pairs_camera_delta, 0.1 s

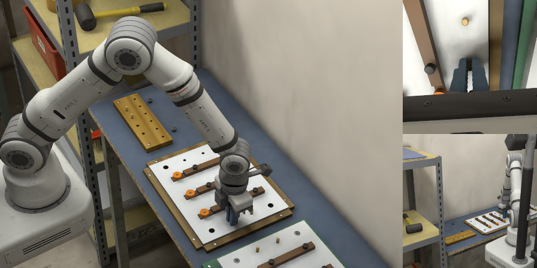R 78 217 1715, 0 74 67, 48 59 -65, 6. Base. Camera 1344, 0 -74 -67

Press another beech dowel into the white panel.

position x=+0 y=+0 z=+0 rotation rx=+0.1 ry=+0.0 rz=+0.1 grip=-6 | base forward=+0 left=+0 turn_left=+0.0
